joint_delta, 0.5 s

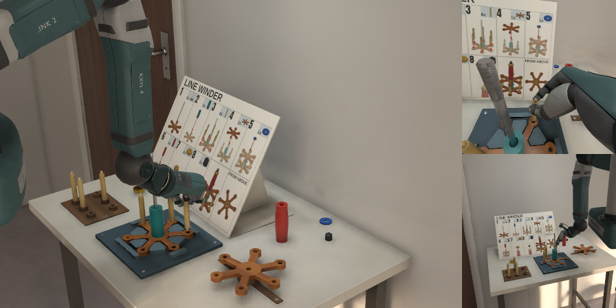R joints -32 65 118 -52 49, 477 298 861, 6 57 -82, 99 -10 0, 1, tips 15 35 124, 17 58 125, 6 45 63. Torso joints 786. Camera 184 -971 1538, 28 87 -40, 95 -31 -3

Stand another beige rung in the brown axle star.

R500522485493500499t502510497i501491497m500500500
